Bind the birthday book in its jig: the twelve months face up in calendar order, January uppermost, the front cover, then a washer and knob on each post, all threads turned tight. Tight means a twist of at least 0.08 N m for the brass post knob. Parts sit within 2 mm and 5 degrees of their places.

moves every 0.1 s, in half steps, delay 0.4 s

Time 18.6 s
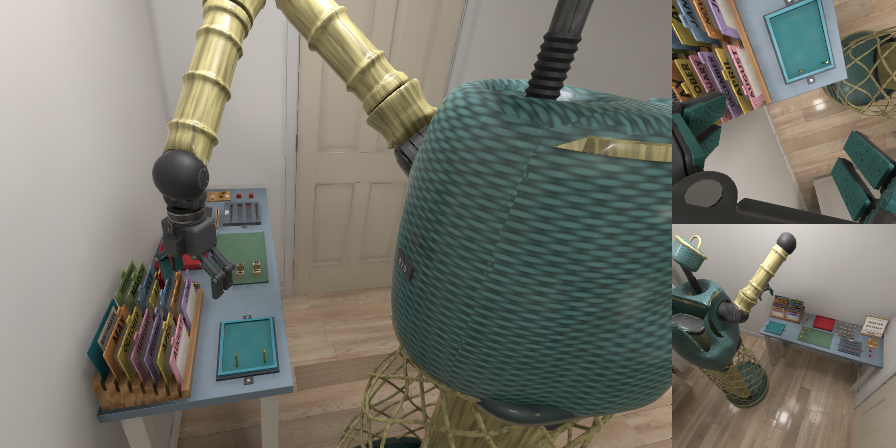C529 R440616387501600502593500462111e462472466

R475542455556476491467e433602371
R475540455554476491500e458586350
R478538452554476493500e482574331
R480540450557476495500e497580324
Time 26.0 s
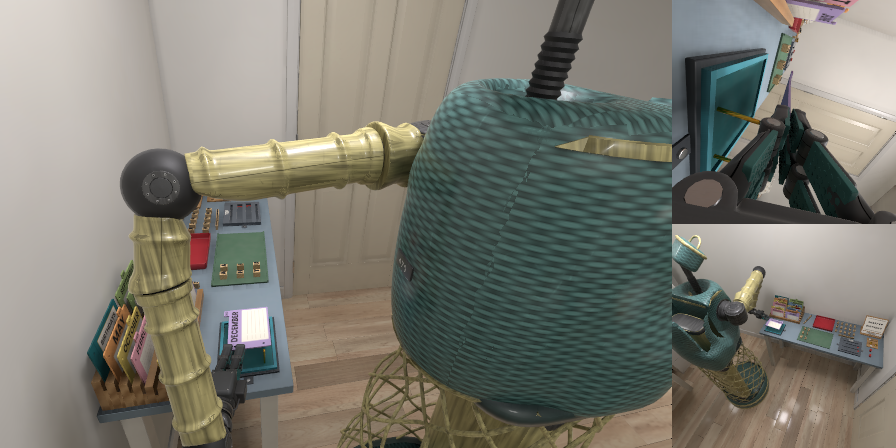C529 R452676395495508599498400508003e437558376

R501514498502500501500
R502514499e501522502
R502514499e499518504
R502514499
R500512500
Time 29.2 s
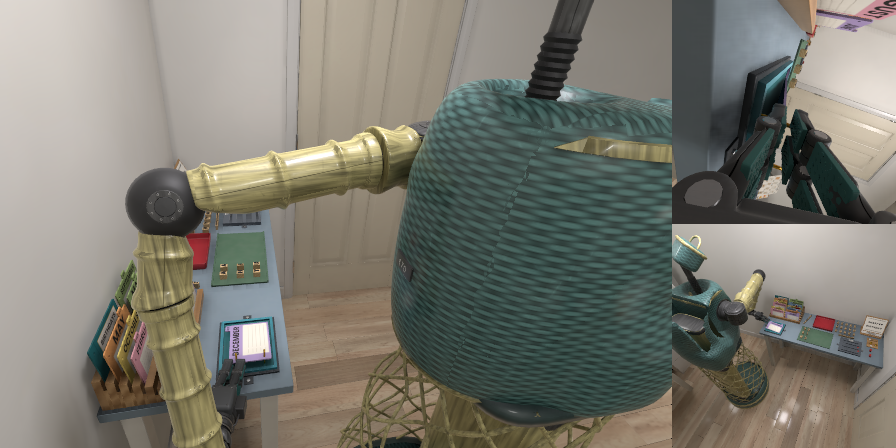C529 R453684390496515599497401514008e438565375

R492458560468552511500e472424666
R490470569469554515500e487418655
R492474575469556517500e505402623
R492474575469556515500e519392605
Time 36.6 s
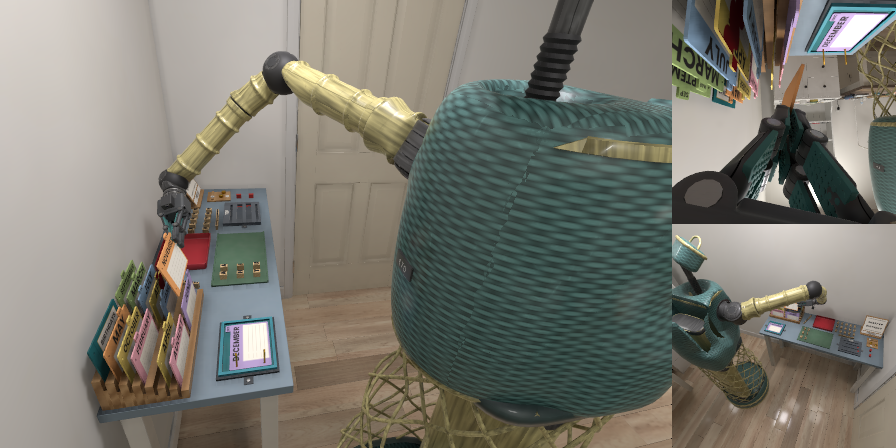C529 R401638455533537413591462518002e465531519

R561530466520504436500
R562532468521504440500
R562534470516504448500e464518454
R562536470513504457500
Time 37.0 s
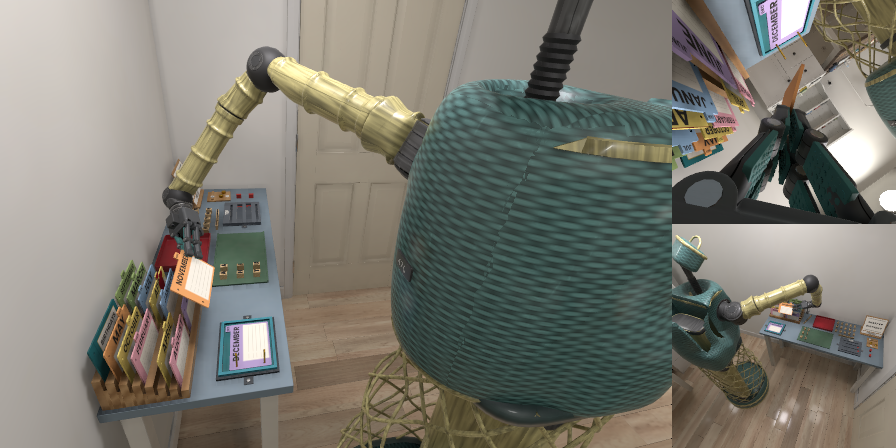C529 R414644448546531417562422506002e457528509

R563542474510502468500
R564546478506500478500
R562548478504500484500
R561548479503500487500
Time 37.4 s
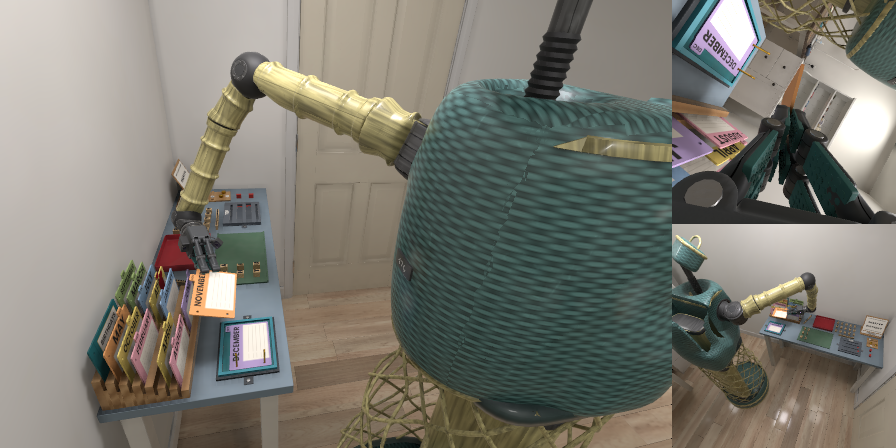C529 R427652441554520418524403492002e449531498

R547544483504500491500
R532540489503500495500
R515530496
R506520500
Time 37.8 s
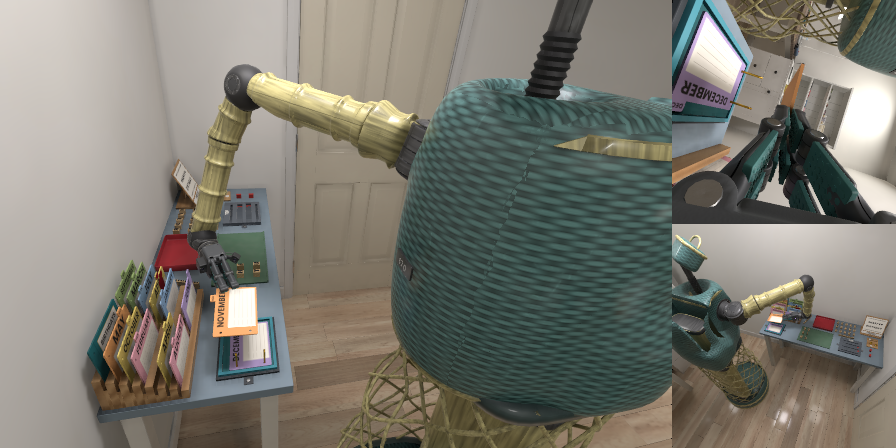C529 R441662436557514419507401488002e445538494

hold
hold
hold
hold
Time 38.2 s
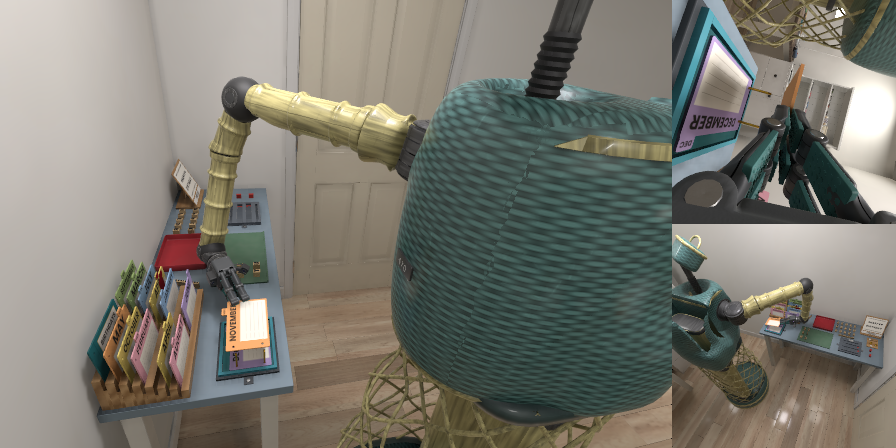C529 R447670434557513419503401487002e443546493

R500504500e496504493
R500508500
R502512501
R505514503501500498500
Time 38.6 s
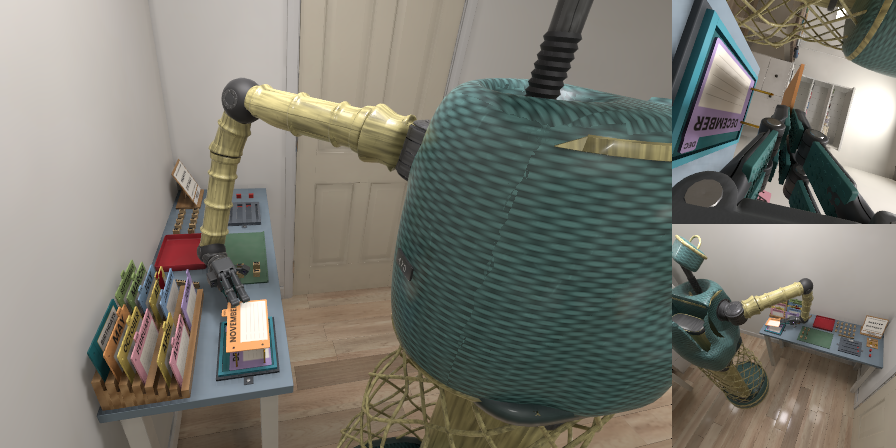C529 R447671435557513419504401486002e443547493

R504516501
R500516500
R499516498
R501514498
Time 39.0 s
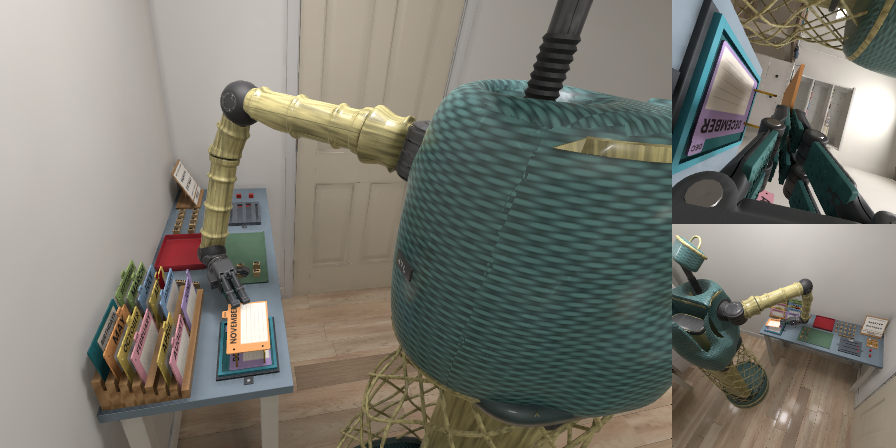C529 R447673435557513419503401486002e443548492

R502510499501500502500
R500506500
hold
hold
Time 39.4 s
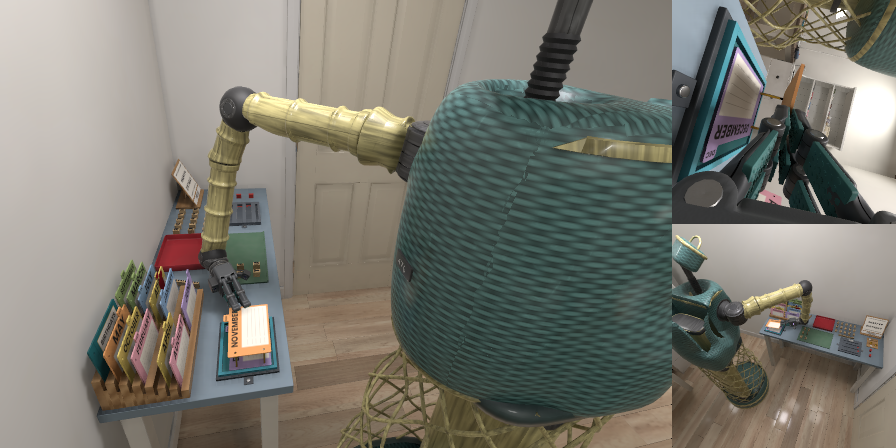C529 R447677435557513419502401486002e442552491

hold
R501504498502500499500
R501508498504500501500
R501512498507500502500
R501514498509500502500
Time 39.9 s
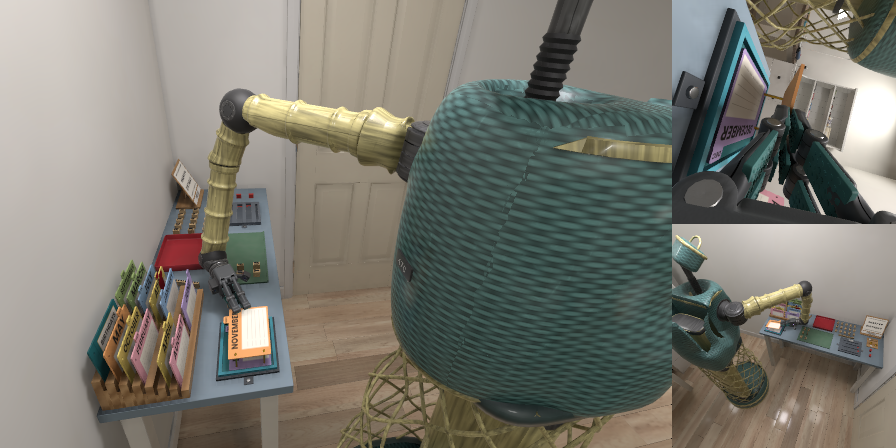C529 R447678435558513419503401486002e442553491

R501512498507500502500
R501508498504500501510
R501504498502500501503
hold
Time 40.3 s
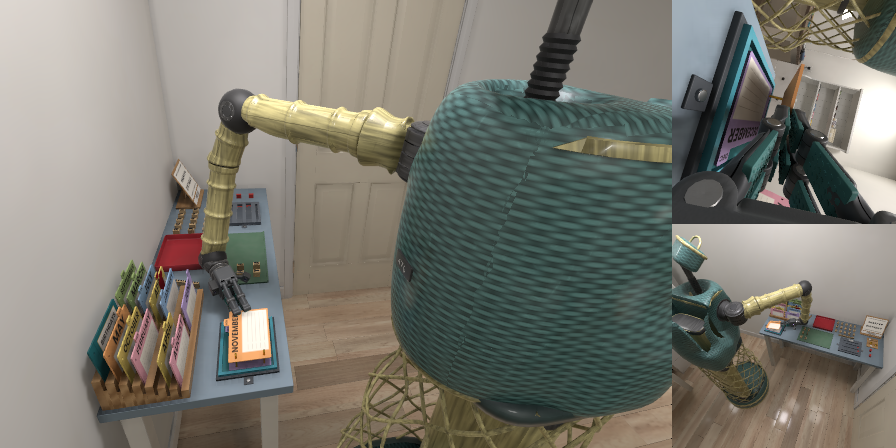C529 R447680435557517420504402482002e441553490

R500498500500500500500
hold
hold
hold
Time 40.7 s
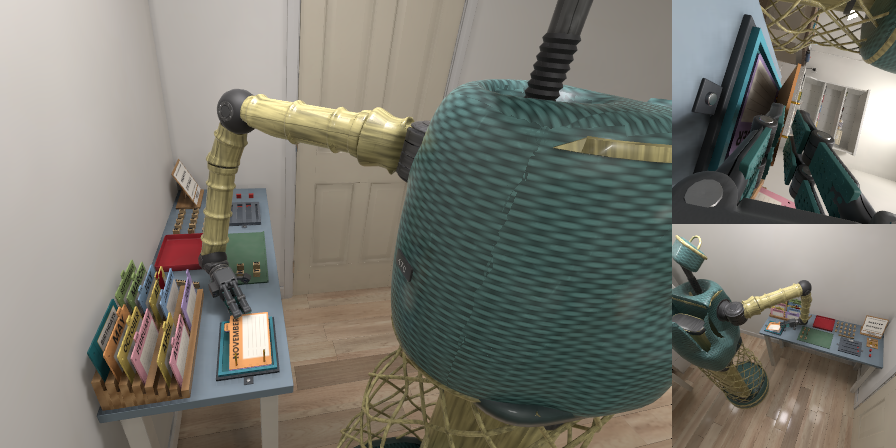C529 R448682435557520420505402479008e441553489

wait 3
Re509504518
Re518506534
hold
R498498501
R495496504
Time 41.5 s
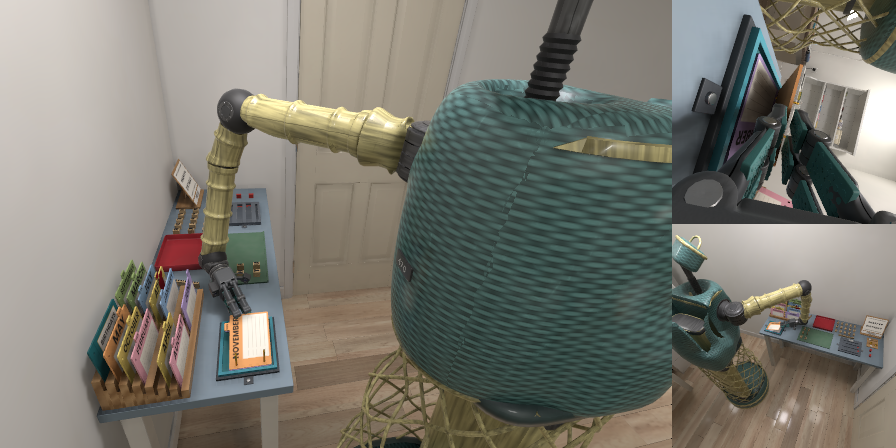C529 R448682435557519420505402479008e441553489

R491494513
R486490525502500499500e517498533
R489482526509500502500e526478542
R504464513522500506500e531436545
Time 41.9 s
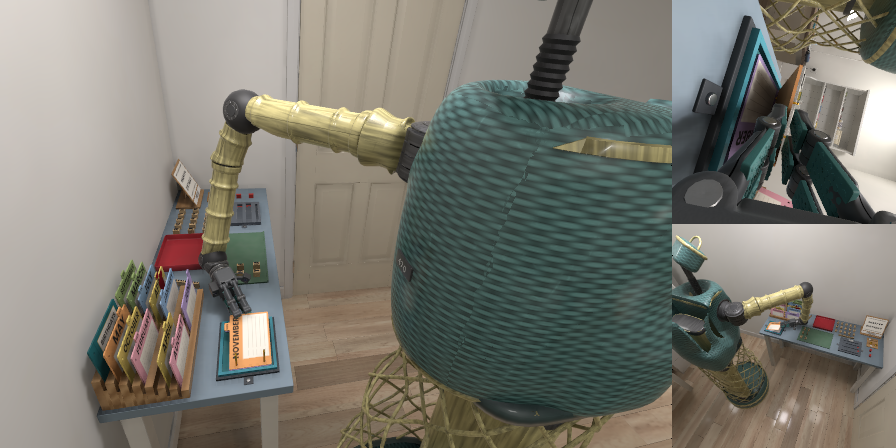C529 R447682435557519420505402479008e443554493

R517448493532494512500e531402535
R523444479533486516500e512392499
R522450469526476520500e491398461
R517464464513462523500
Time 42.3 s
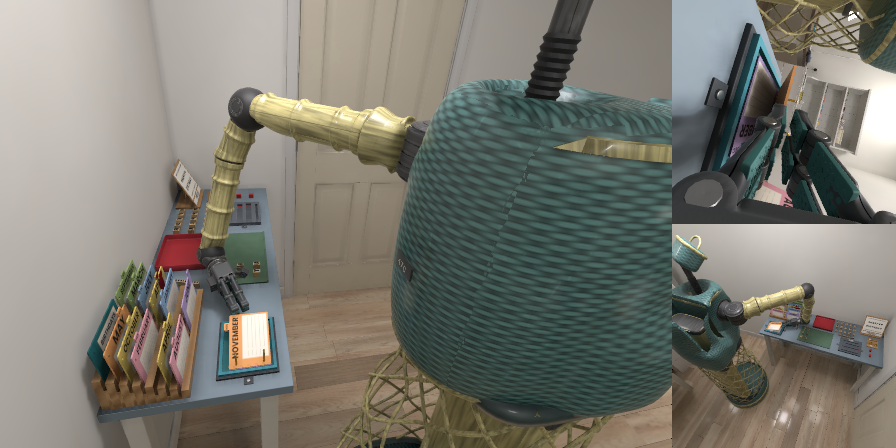C529 R445679440557522421505403477008e446552498

R510474462503450524500
R506480461497444526500
R505482459494442524500
R505480457492442525500
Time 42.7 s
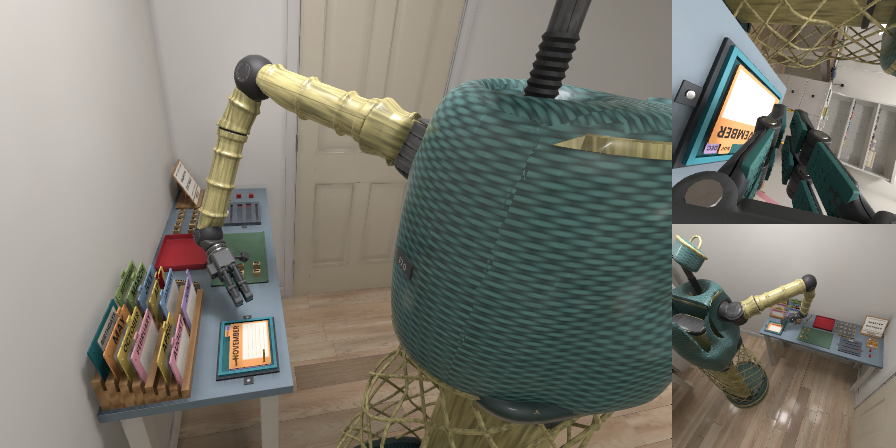C529 R449669437560545434519411457008e449530499

R506482455492442525500
R504482453492442525500
R502482456494444524500
R503484458497446526500
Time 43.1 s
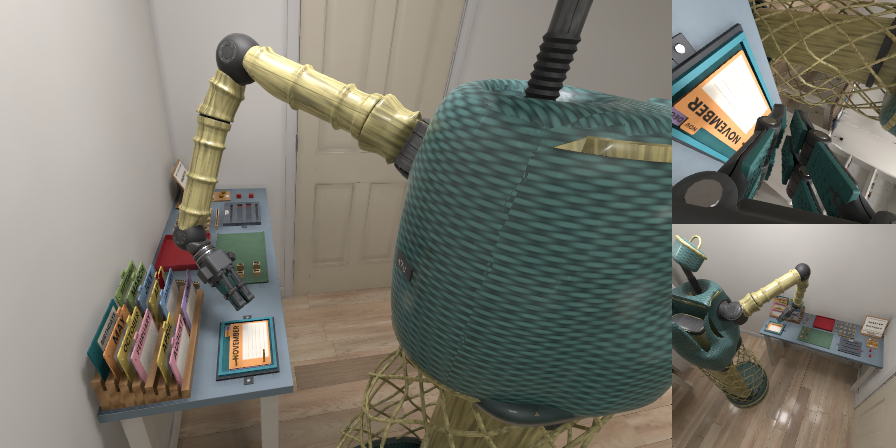C529 R451664429571557459549418472008e443520483

R502484454501448527500
R501486450509454526500
R499490446516460527500
R499494444524468527500e510458352
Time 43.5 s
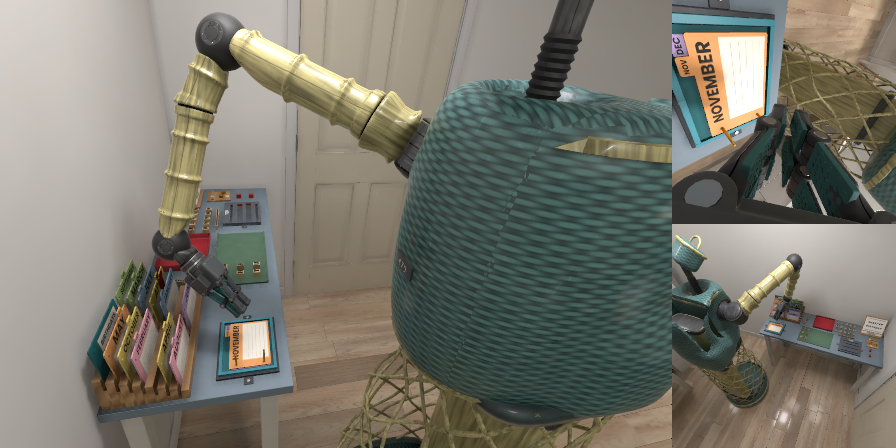C529 R451660419571569487570428503008e439510464

R496494443531474529500e516472356
R494498441538480531500e519488351
R493502438544484531500e522506347
R493502431549490534500e524524348
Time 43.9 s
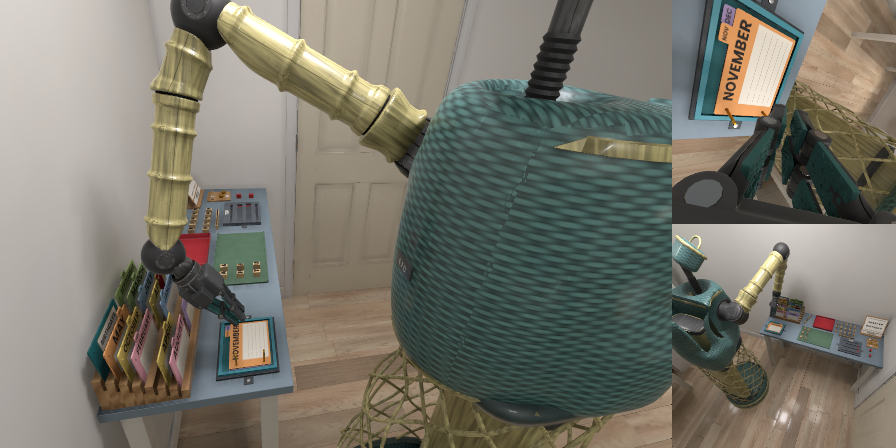C529 R451658408556581515577442526008e439497435

R493502429551494535500e524540356
R491502430552494537500e520556372
R489504432551494535500e512574393
R484504436549494534500e503586416
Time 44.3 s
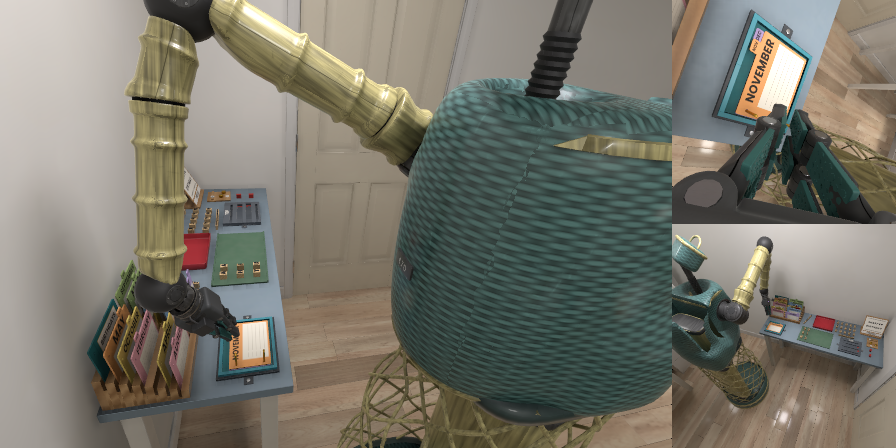C529 R450657395533583546585453525008e443495403

R478502442546494531500e497592438
R468502451541492526500e493592458
R454504461533492522500e486584481
R441504473527492515500e480578502
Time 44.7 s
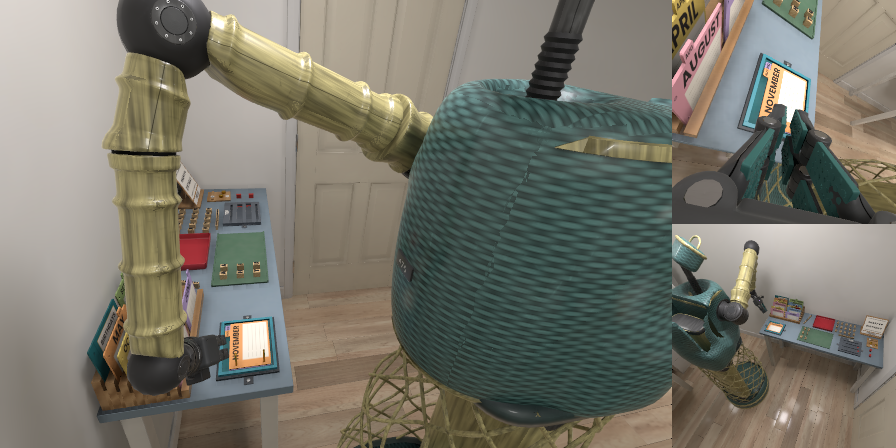C529 R448657380510565575594470514008e447506376

R429504483524492510500e479570512
R418504490518492505500e488554503
R411506494514492504500e498540492
R410504496513492503500e503536487
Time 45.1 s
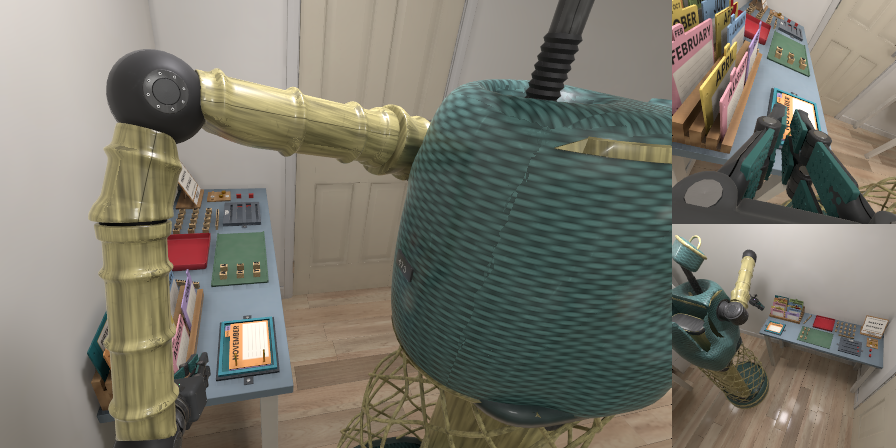C529 R440658368494541591598486513008e445525367

R410504498513492501500e503538487
R415504499513492501500e502538491
R423504499511492501500
R446504501506494500500
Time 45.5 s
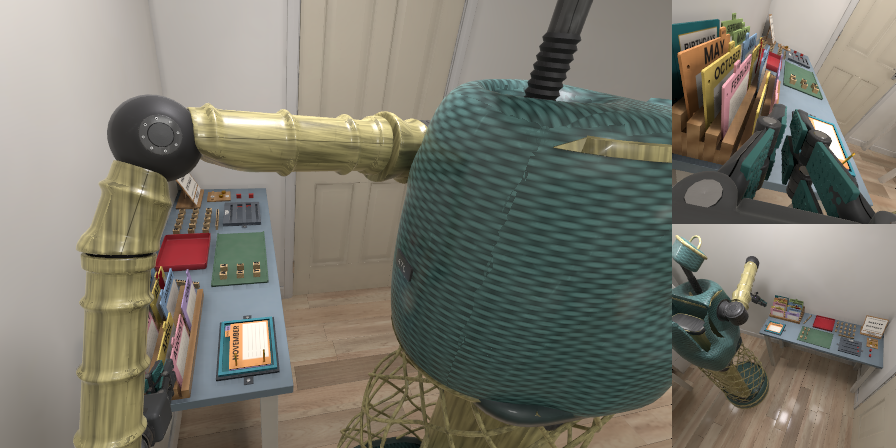C529 R423659365487527595598489517008e443537367

R467500501504496501500
hold
hold
R499500502
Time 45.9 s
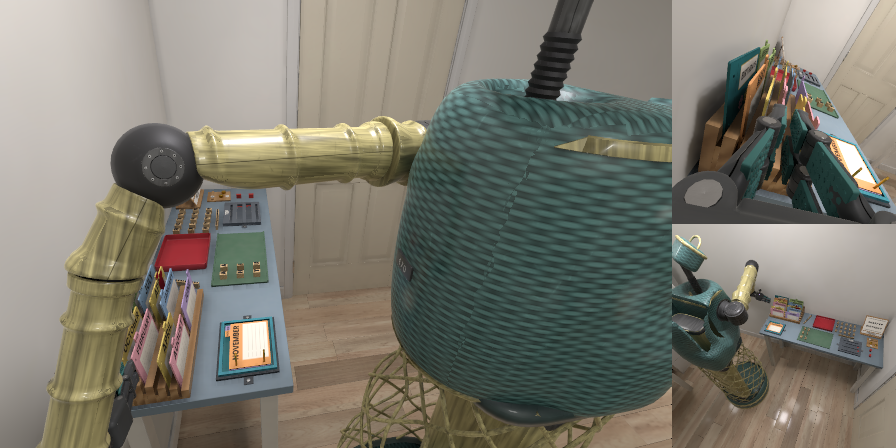C529 R405660363481519596597489521008e444546364

hold
R499500502
R497502511
R495504520
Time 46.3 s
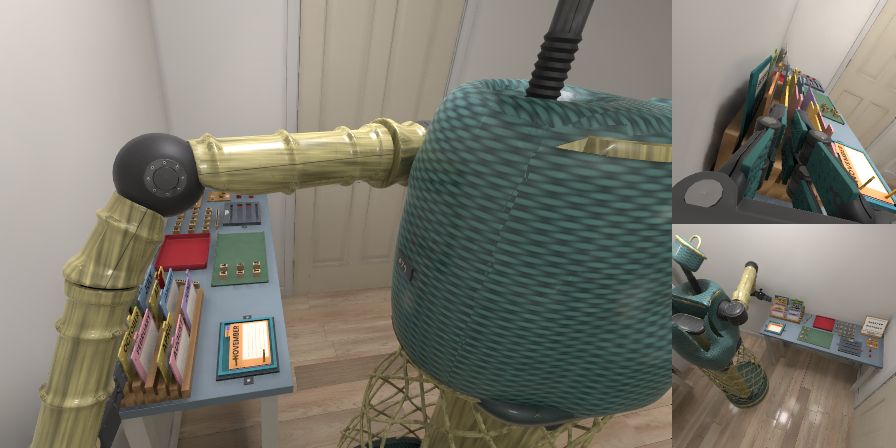C529 R401660363480517596597489522008e444548363

R495506526
R495506526
R495504526e489500520
R496502522
